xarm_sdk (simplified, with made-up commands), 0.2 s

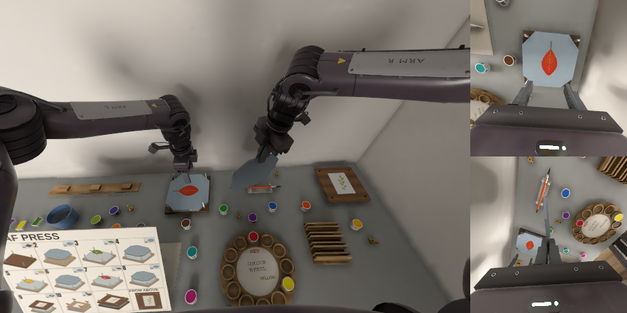R 504 -108 298, 1 22 -97, -91 -40 -11, 4. L 563 147 163, 0 0 -100, 100 -2 0, 63. Base. Camera 137 -6 711, 67 -4 -74, -6 -100 0
right.set_servo_cartesian([504.3, -107.9, 297.7, -173.8, 11.4, -64.9])
right.set_gripper_position(29)
left.set_servo_cartesian([562.7, 146.8, 163.4, -180.0, 0.0, 88.9])
left.set_gripper_position(490)
base.move(0.0, 0.0, 0.0)

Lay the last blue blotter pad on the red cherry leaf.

right.set_servo_cartesian([520.1, -54.1, 274.0, -162.1, 19.0, -48.1])
right.set_gripper_position(0)
left.set_servo_cartesian([565.6, 187.4, 163.3, -180.0, 0.0, 88.9])
base.move(-0.2, -0.1, 0.0)
